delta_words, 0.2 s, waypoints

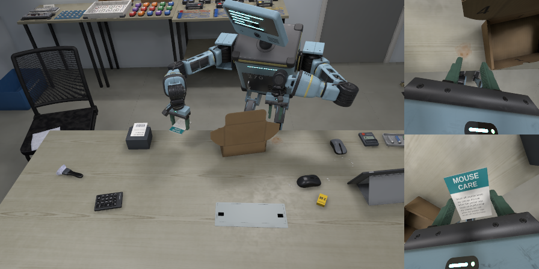R -176 1017 1235, -1 100 1, -88 -1 48, 75. L 312 1009 1257, -7 98 -20, -95 0 30, 40. Base. Camera 1169, -4 66 75, 100 6 0

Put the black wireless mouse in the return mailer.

R right 0 close 10 L right 1 up 2 near 3 ccw 1 open 40 B500500500
